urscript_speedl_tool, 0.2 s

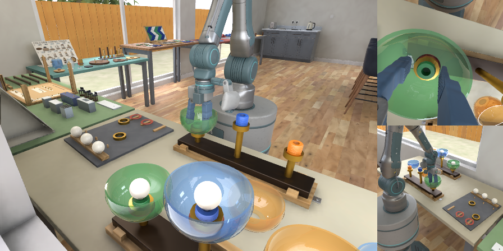R 62 365 737, 4 100 -5, 75 -6 -66, 61. Base. Camera 484, 0 44 90, 100 -1 0

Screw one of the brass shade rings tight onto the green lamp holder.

speedl(in_tool([0.062, -0.012, -0.001, -0.02, 0.10, -2.12]), a=5)
rq_move(81)
set_base([0.000, 0.000, 0.00])
